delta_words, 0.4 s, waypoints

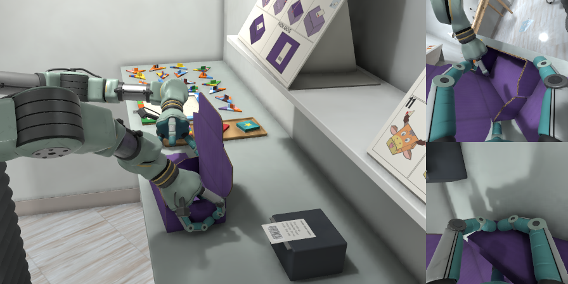R 9 606 840, 65 75 9, -71 57 42, 9, tips 0 -10 132, 10 4 132, -14 10 133. L -97 544 1017, 7 36 -93, -87 48 11, 136, tips 0 78 148, 51 -30 150, -78 -45 141. Base. Camera 1386, 0 44 90, 100 -1 0

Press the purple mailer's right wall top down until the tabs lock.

R away 1 tipnear 1 cw 1 close 3t500500500i499501500m502497499 L right 12 near 4 ccw 2 open 6t500503501i503498501m497499498
